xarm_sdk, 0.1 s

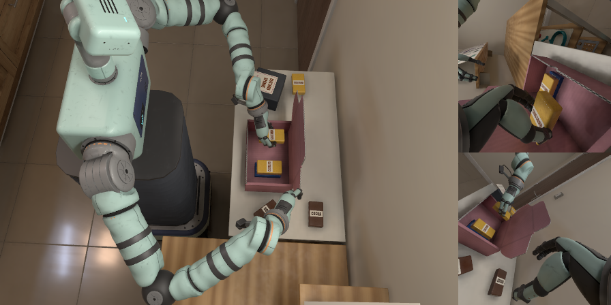R 496 -263 234, 34 6 -94, 43 88 22, 66, tips 13 0 105, 18 79 105, 4 78 105. L 463 15 110, 53 9 -84, -3 100 9, 42, tips 13 -11 105, 17 -65 105, 3 -65 105. Base. Camera 330 -521 1250, 0 38 -92, 100 2 1
right.set_servo_cartesian([496.2, -263.0, 234.4, 167.1, 15.5, 150.2])
right.set_gripper_position(695)
right.move_thumb(12.8, 0.0, 104.7)
right.move_index(17.8, 78.8, 105.5)
right.move_middle(3.5, 78.3, 105.3)
left.set_servo_cartesian([463.1, 14.9, 110.0, 173.9, 31.9, 178.7])
left.set_gripper_position(442)
left.move_thumb(12.9, -10.5, 104.6)
left.move_index(17.2, -64.9, 105.1)
left.move_middle(3.1, -65.1, 105.3)
base.move(0.0, 0.0, 0.0)

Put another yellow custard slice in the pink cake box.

right.set_servo_cartesian([496.2, -263.0, 234.3, 167.1, 15.5, 150.2])
right.set_gripper_position(699)
right.move_thumb(12.9, -0.3, 104.6)
right.move_index(17.8, 78.8, 105.7)
right.move_middle(3.5, 78.5, 105.3)
left.set_servo_cartesian([462.7, 16.0, 75.5, 173.8, 31.8, 178.6])
left.set_gripper_position(282)
left.move_thumb(12.5, -22.1, 103.1)
left.move_index(18.2, -58.0, 104.1)
left.move_middle(3.3, -60.5, 104.4)
